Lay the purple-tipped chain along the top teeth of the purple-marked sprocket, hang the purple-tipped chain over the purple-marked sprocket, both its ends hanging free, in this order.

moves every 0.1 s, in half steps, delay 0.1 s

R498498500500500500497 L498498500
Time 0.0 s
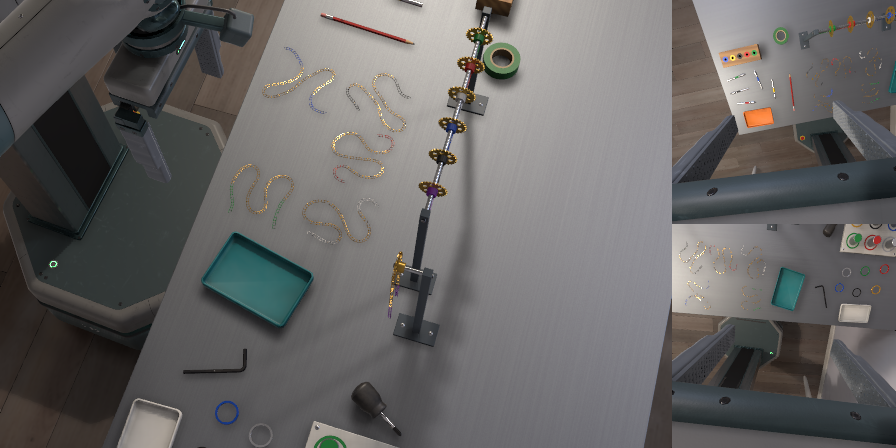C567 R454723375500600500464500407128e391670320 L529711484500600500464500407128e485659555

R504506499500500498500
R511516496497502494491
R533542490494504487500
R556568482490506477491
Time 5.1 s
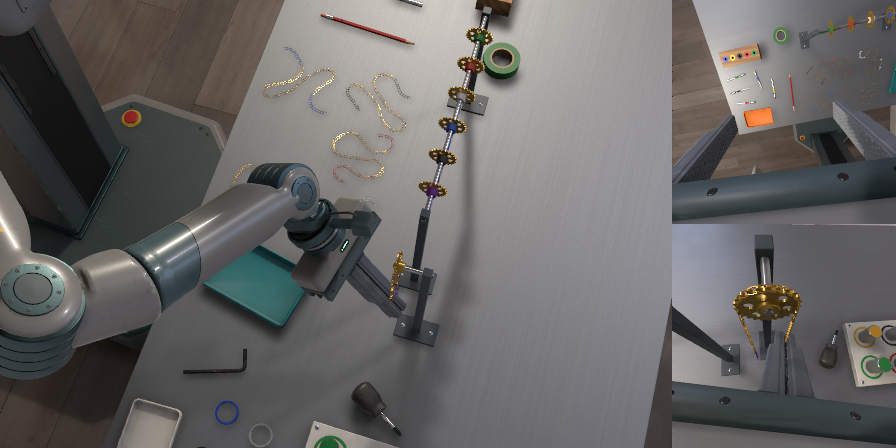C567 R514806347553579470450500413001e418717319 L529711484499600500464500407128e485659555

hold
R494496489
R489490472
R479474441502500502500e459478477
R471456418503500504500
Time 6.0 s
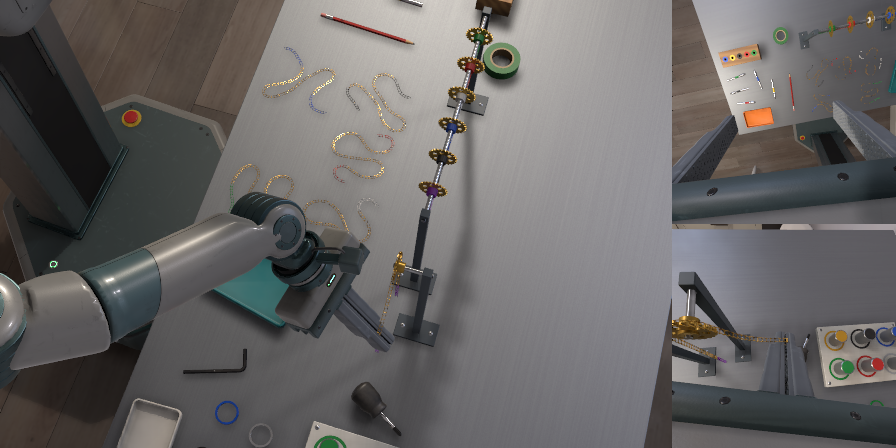C567 R509796332551581471450500413001e405710313 L529711483499600500464500407128e484659555

R492372491503500508500e480432504
R500372512503502508500e499428514
R507376537503500508500e517430523
R513386559503500506500e532434533
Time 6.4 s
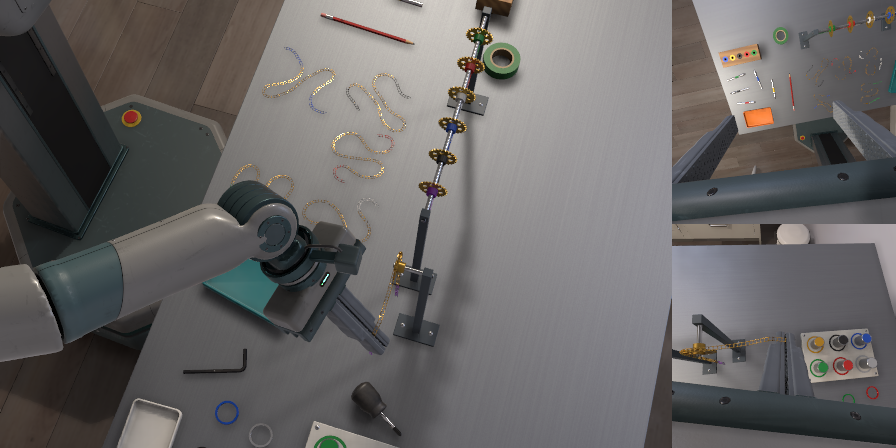C567 R508773328548583473450501413001e400696313 L529711483499600500464500407128e485659555

R521402580503500506500
R526418595503500506500
R528442598503500506500
R525464591501500506500
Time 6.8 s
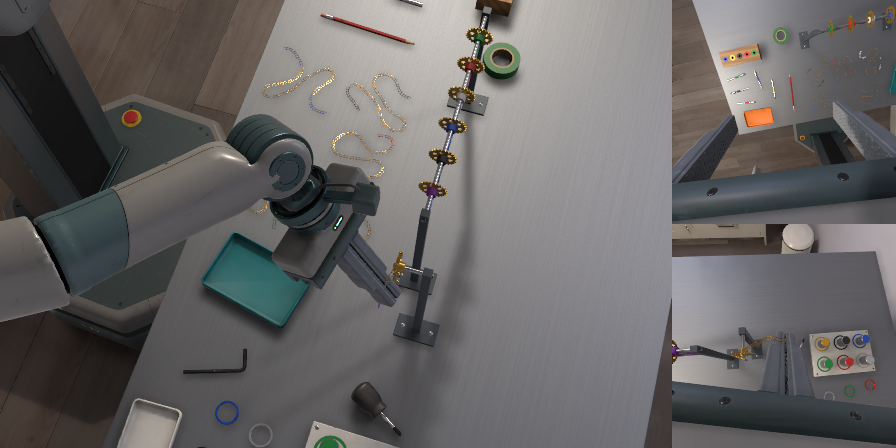C567 R511758339546585474450501413001e405688317 L529711484499600500464500407128e485659555

R519482572
R513492550500500502500
R518496531
R526498522
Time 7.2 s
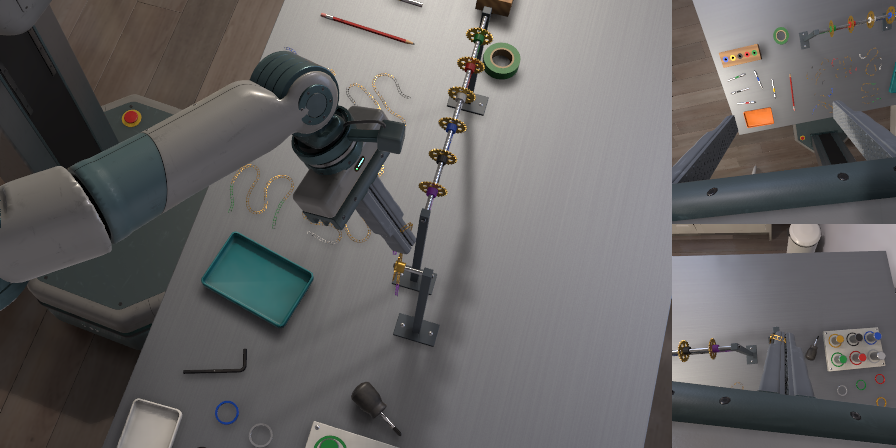C567 R515754352544586475450500413001e414684324 L529711484499600500464500407128e485659555

R534498518
R538498519
R539498523
R540498531e545498536
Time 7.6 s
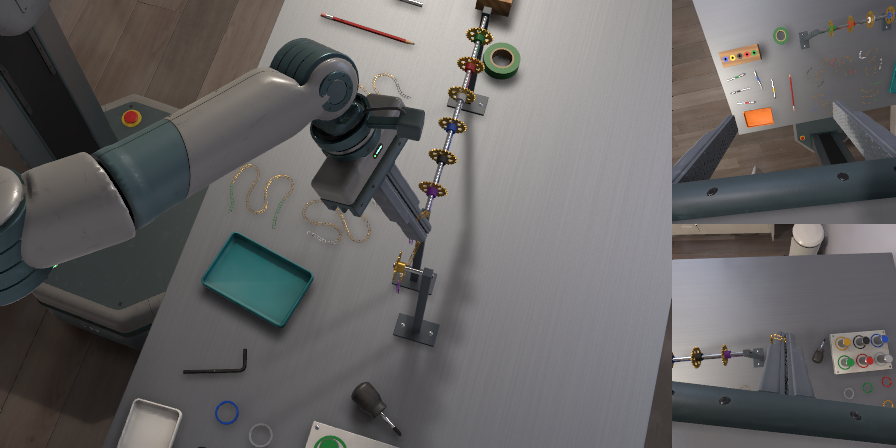C567 R521754356543587475450500413001e421684329 L529711484500600500464500407128e485659555

R544498539
R548498542
R542498541
R534498541
